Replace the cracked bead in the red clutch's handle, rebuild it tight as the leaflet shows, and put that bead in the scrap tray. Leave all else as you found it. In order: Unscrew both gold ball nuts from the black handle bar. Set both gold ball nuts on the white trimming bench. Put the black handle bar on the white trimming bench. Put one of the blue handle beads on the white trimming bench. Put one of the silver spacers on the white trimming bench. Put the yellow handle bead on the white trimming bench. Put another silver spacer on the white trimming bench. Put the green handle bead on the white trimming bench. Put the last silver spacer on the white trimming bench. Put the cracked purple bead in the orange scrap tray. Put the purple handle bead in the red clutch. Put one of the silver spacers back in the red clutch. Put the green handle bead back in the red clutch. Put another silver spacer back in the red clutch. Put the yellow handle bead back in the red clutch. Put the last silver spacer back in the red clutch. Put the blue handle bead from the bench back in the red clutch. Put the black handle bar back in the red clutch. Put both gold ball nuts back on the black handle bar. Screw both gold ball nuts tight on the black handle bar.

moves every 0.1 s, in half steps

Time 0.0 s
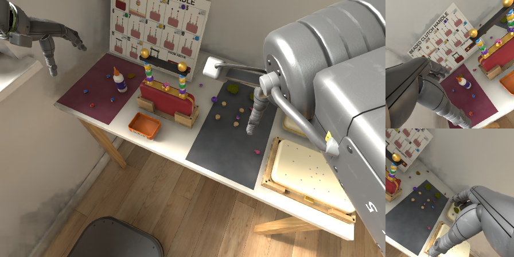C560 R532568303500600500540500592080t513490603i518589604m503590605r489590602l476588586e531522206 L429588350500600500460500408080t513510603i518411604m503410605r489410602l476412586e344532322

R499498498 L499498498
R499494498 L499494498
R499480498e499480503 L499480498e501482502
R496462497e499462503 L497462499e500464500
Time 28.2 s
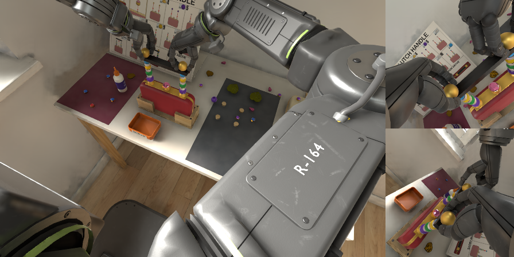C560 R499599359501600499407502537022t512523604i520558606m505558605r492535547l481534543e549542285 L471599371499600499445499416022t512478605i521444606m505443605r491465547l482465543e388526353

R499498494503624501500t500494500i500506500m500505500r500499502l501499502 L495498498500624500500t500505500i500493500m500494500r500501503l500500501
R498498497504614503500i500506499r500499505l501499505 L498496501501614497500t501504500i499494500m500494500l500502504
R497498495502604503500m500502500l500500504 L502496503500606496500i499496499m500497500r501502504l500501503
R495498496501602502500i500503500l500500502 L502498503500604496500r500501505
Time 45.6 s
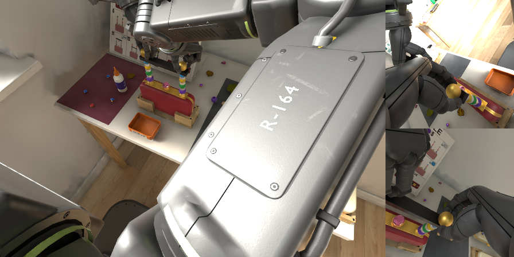C560 R498598358500600500558500581020t513522604i520556605m505554605r492534555l482533550e537523293 L471598371500600500432500574021t513479604i521445606m505446605r492466555l482467550e393546356

R501498497500490500500t501509497i499497499m500496498r500500498l500500499 L499500498500490500500t500495499i499504499m500502499r500500499l500500499
R501500497500450500500t501516495i499493498m500493497l500500498e504502495 L498500497500450500500t501489497i498507498m500505498r500500498l501500498e461484496
R501500497500406500500t501516495i499492498r500500497l501500498 L498500497501404502500t501484495i498510497m500508497r500500497
R501498497501376502500t501513496l501500498 L498498497503376501500l501500498
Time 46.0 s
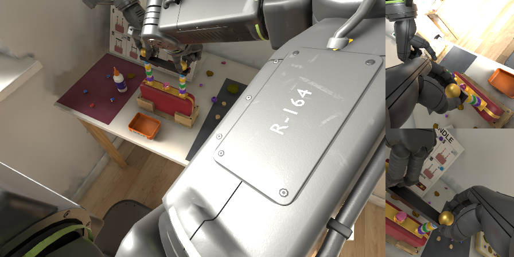C560 R498599359501600499537501593017t513525604i520556605m505553604r492534553l482533548e540522290 L471599372498600500417498555017t512477604i520447605m505447604r492466554l483467549e387544356

R502498495501368502500t501515496i499492498m500493498r500500498l501500498 L500496496501368497500t503484496i499510497r500500498l501500498e438430484
R503498496501374502500i499491498r500500498l500500498 L500496496500376496500r500500498
R502498499503386501500r500500498l500500498e534534474 L500496496500388496500r500500498l500500498
R501498502504394503500i499490497r500500498l500500498 L501498493499396498500r500500498l500500498e505458493
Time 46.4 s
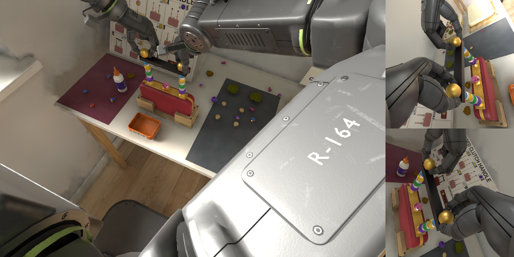C560 R498599358501600498463502593016t513526604i520556605m505553605r492534551l482533546e548523282 L470599372498600500401498484016t512477604i521447605m505449604r492466551l483467547e379530353

R502498499502392503500 L502498495499392498500t503486496i498508498m500504499r500500498l500500498e513500502
R502498499499384503500t500513495m500494497r500501498l500501498 L503498496501382497500t504487497m500503499r500500498l500500498
R501500497499372503500t499512496m500496498 L503498498503370498500t505488497i498507498r500499498l500499498
R501500497499364503500 L505498497503362498500t505489497e592490509
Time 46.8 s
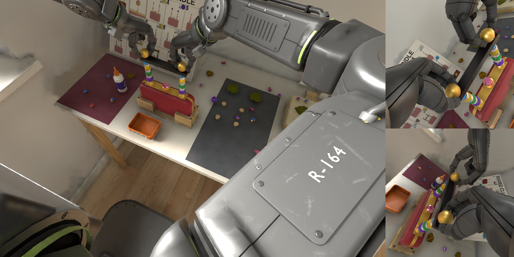C560 R498598359502600499414502550015t514526604i520556605m505552604r492534549l482534544e551540284 L470599371499600498433498426016t511477604i520447605m505448604r492466549l482467544e383530354

R500498496500386504500t499512496r499501499l500501499 L505498497503386501500t504490497i499506498m500502499e593476503
R500498496500430504500t500513496m500495498 L503498498503430501500t504491498r500499499l500499499
Rm500494498 L501498497
Rr500501499 Lt504485496i498506498m500503499
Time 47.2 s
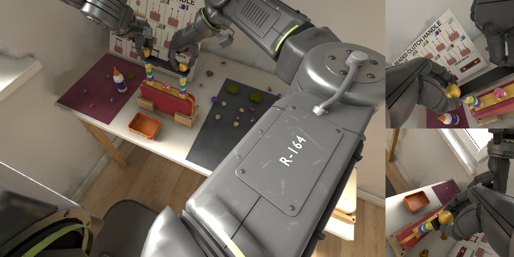C560 R499598359500600500400500502015t512526604i520556605m504552604r491535548l482535543e544546291 L471598371501600499477500403017t512478604i520448605m505448604r492465548l482466543e394527354

Lt504484496i498507498m500504499r499499499l500499500
Lt504482495i498509498m500505499
Rt502510497i499493498m500496498 Lt503488497i499506498m500504499r500499500
Rt500503499i500498499m500499499 Lt501497499i500502499m500501499r501500500
R500498496499514498500t500499500i500501500m500501500 L501500497500512500500t500501500i500499500m500499500r501501500l500501500
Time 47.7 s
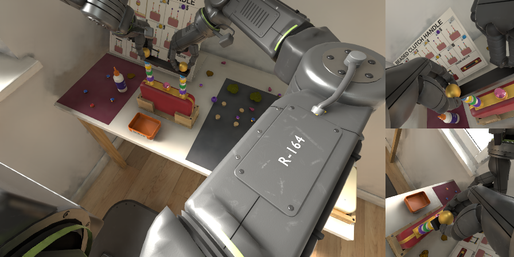C560 R498598359500600500400500501016t512525604i520556605m504553605r492536547l482535543e544546291 L471598371500600500478500402017t512478604i520447605m505449605r492464547l482465543e394527354

R500500496499556498500t500499500i500501500m500501500 L501500497500556500500t500501500i500498500m500498500r500501500
R500500496499600498500t500498500i500502500m500502500e547460449 L501500497500598500500t500502500i500498500m500497500e429504496
R500498496502624499500t500498500i500502500m500502500 L498500497500624500500t500502500i500497500m500497500
R497496495503628501500t500494500i500505500m500507500r500500501l500500501e521400459 L496498497499628498500t500505500i500493500m500493500r500500501l500500501
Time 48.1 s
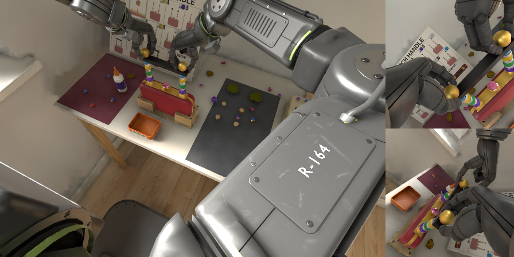C560 R499599359502600499411502545022t511523604i521560605m504556605r492536547l482535543e550541284 L471599371499600499437498422023t512481604i520445605m505445605r492465547l481466543e385527353

R497494495504618503500t501494500i499505500m501507500r500499504l500499504e491380480 L497496499499618498500t500503500r500501505l500500503
R497496495505606504500r500499503l500499503 L499494503500606496500m501495500r500501504l501501503
R496498493502596503500i499500500m501502500r500499505l501498503e473432506 L500494504502596495500l501501504
R496498493501598502500t501499501i500498500r500500503l500499503e490492508 L499498503500600496500r500500502l500500503
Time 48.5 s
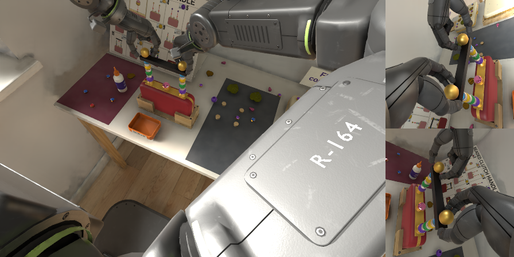C560 R499599358501600499458501591033t512518604i520564605m505563605r492535551l482533546e547522282 L471599371498600500403498477032t512483604i520439605m505439605r492466551l482467546e380529353

R496498497503612501500m500499500r500501503l500500503 L500498500499612498500
R499496503504628500500r500500502 L502498499499626498500t501500500r500500502l500500501
R499496503504638500500e438498562 L501498497498638497500r500500502l500500501
R497496499503626498500l501500501 L501498497498628497500r500500503l501501502
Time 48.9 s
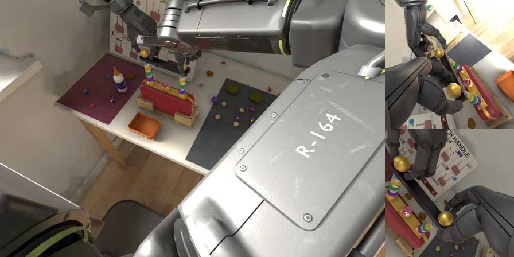C560 R498599358499600499527501596032t513517605i520562605m505562605r492535554l482533549e543525288 L471598372498600501411498546032t513484604i520439605m506438605r492466554l482466548e385543356

R496496497503584498500r500499501 L502498495498586497500
Re470496524
hold
hold
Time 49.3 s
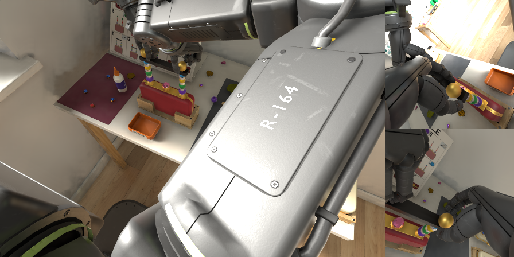C560 R498598359500600501560500580032t513517605i520562605m505562605r492534555l482533550e537523293 L471598371500600500434500575032t513484604i520439605m506438605r492466556l482467550e393546356

hold
hold
hold
hold
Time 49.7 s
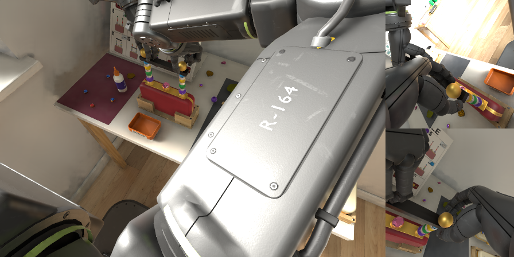C560 R498598359500600500560500580032t513517605i520562605m505562605r492534555l482533550e536523293 L471598372500600500434500575032t513484604i520439605m506438605r492466556l482467550e393546356

L499500498
hold
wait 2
Rt500505500i500496500m500496500 L498498497t500496500i500505500m500504500
R501498497500498500500t500506500 L497498495500498500500
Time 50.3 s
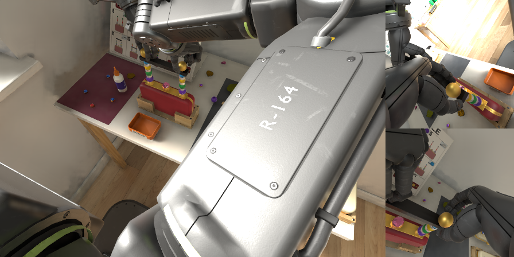C560 R498598358500600500560500580028t513519605i520560605m505560605r492534555l482533550e536523293 L471599372500600500434500575028t513482604i520441605m506440605r492466556l482467550e393546356

Rt500506500i500495500m500495500 Lt500496500i500505500m500504500
R500498496500496500500t500505500i500495500m500495500 L500498496500496500500t500496500i500504500m500504500
Rt500500499i500496500m500496500 Lm500504500
Rt500505498i500499499m500499499 Lt500497500
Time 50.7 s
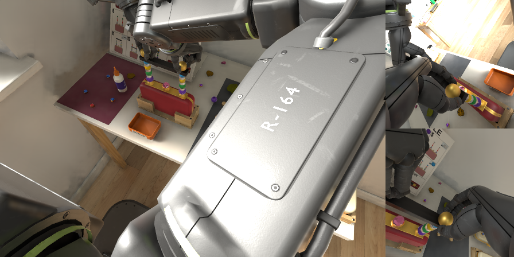C560 R498598358500600500558500581020t513523605i520556605m505555605r492534555l482533550e537523293 L471599371500600500433500574021t513478604i520445606m506445605r492466556l482467550e392546356

R499498498500498500500t501512496i499496498m500498498r500500498l500500498 L499498498500498500500i499502500m499500500
R499498498500490500500t501518495i499493498m500495498 L499498498500490500500t500491498i499506498m499503499r500500498l500500499
R501498497500450500500m500495498r500500497e504502495 L498498497501450502500t501485495i499509497m500506497l500500498e462486498
R501498497500406500500i499491498m500494498l500500498 L500498496501404502500t502483495i499509497m500507497r500500497
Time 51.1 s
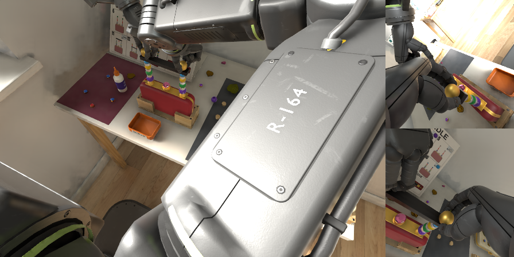C560 R498599359500600500545500589017t513526604i520557605m505554604r492534553l482533548e538523292 L471599372499600500422499562017t511476604i520447605m505446604r492466554l482467549e390546356

R500498496500374500500t501513496r500500498 L497498495500376500500t503483495i498510498m500507498l501500498e422448486
R502498495498366501500t502515495r500500498l501500498 L499496494501368497500i498509497r500500498l501500498
R503498496501374502500r500500498l501501498 L500496496500374496500t504484495i498510497r500500498
R503498501504384503500r500500498e535534476 L501496497500384496500r500500498l500500498e494420485
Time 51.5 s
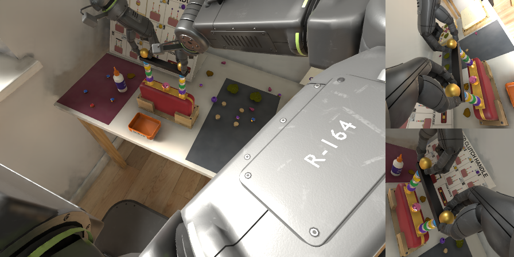C560 R498599358501600498471502596016t514526604i520557605m505554604r492534550l483534545e546523283 L470599371498600500400498491016t513476604i520447605m505447605r492466552l483467547e379534354

R503498501504390503500t500513496i499490498r500500498l500500498 L500498496498392497500t503485495i498509497m500505498r500500498l500500498
R503498501503388501500 L502498495499388498500t502486496r499500498
R502498499501380502500 L503498496502382499500i499508497r499500498l500500498
R501498497499370503500i498490497r500501499l500501499 L503496496502370499500i499509497r500499498
